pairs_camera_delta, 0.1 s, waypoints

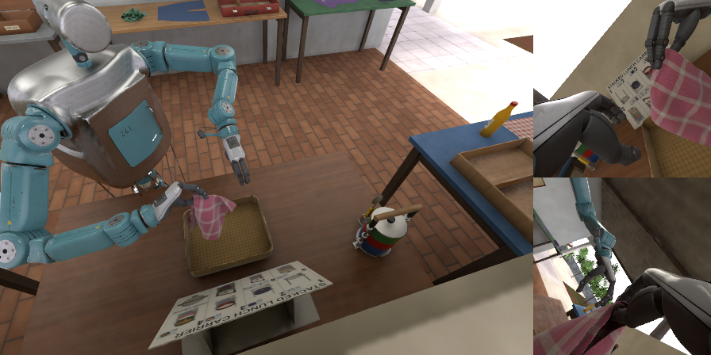R -192 56 718, 80 10 59, 34 -89 -31, 0, tips 17 36 125, 21 50 125, 8 48 126. L -92 -3 811, 15 83 55, -43 -44 79, 55, tips 15 -12 125, 21 -82 126, 4 -82 125. Base. Camera 1664, 1 -62 -79

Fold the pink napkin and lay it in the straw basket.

R: position x=-2 y=-1 z=+1 rotation rx=-7.0 ry=+0.2 rz=-8.5 grip=+1 thumb thumb_x=+2 thumb_y=+29 thumb_z=-13 index index_x=-2 index_y=-18 index_z=-9 middle middle_x=-3 middle_y=-9 middle_z=-5 | L: position x=+6 y=+2 z=+2 rotation rx=+1.9 ry=+0.7 rz=+2.2 grip=-1 thumb thumb_x=+0 thumb_y=+0 thumb_z=+0 index index_x=+0 index_y=+0 index_z=+0 middle middle_x=+0 middle_y=+0 middle_z=+0 | base forward=+0 left=+0 turn_left=+0.0
